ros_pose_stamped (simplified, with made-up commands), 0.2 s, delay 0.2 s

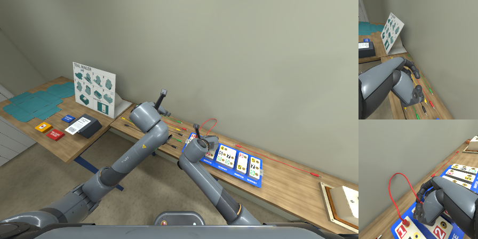R 495 -148 66, 69 11 -72, 2 -99 -14, 0, tips 17 34 106, 24 48 105, 6 45 63, -14 43 56. L 537 68 229, 46 -55 -70, -65 -75 16, 8, tips 17 -29 108, 25 -63 109, 6 -44 75, -13 -40 67. Base. Head 0 48. Camera 125 1 625, 67 0 -74, 0 -100 0
right_pose: {position: {x: 0.4950, y: -0.1476, z: 0.0661}, orientation: {x: -0.926, y: 0.017, z: -0.370, w: 0.067}}
right_gripper: {position: 0.0000}
right_thumb: {thumb_x: 0.0173, thumb_y: 0.0341, thumb_z: 0.1061}
right_index: {index_x: 0.0241, index_y: 0.0475, index_z: 0.1045}
right_middle: {middle_x: 0.0056, middle_y: 0.0450, middle_z: 0.0633}
right_ring: {ring_x: -0.0135, ring_y: 0.0427, ring_z: 0.0563}
left_pose: {position: {x: 0.5371, y: 0.0680, z: 0.2287}, orientation: {x: 0.873, y: -0.293, z: 0.334, w: 0.202}}
left_gripper: {position: 0.0077}
left_thumb: {thumb_x: 0.0172, thumb_y: -0.0294, thumb_z: 0.1078}
left_index: {index_x: 0.0254, index_y: -0.0632, index_z: 0.1093}
left_middle: {middle_x: 0.0056, middle_y: -0.0440, middle_z: 0.0751}
left_ring: {ring_x: -0.0131, ring_y: -0.0404, ring_z: 0.0668}
base: {forward: 0.0000, left: 0.0000, turn_left: 0.000}
head: {pan: -0.001, tilt: 0.836}

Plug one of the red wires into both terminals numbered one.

right_pose: {position: {x: 0.4960, y: -0.1489, z: 0.0461}, orientation: {x: -0.930, y: 0.016, z: -0.363, w: 0.064}}
right_thumb: {thumb_x: 0.0188, thumb_y: 0.0470, thumb_z: 0.1022}
right_index: {index_x: 0.0232, index_y: 0.0395, index_z: 0.1016}
right_ring: {ring_x: -0.0134, ring_y: 0.0427, ring_z: 0.0562}
left_pose: {position: {x: 0.5400, y: 0.0671, z: 0.2272}, orientation: {x: 0.873, y: -0.293, z: 0.333, w: 0.202}}
left_thumb: {thumb_x: 0.0171, thumb_y: -0.0292, thumb_z: 0.1080}
left_index: {index_x: 0.0255, index_y: -0.0639, index_z: 0.1087}
left_middle: {middle_x: 0.0056, middle_y: -0.0441, middle_z: 0.0751}
left_ring: {ring_x: -0.0134, ring_y: -0.0406, ring_z: 0.0667}
base: {forward: 0.0001, left: 0.0000, turn_left: 0.001}
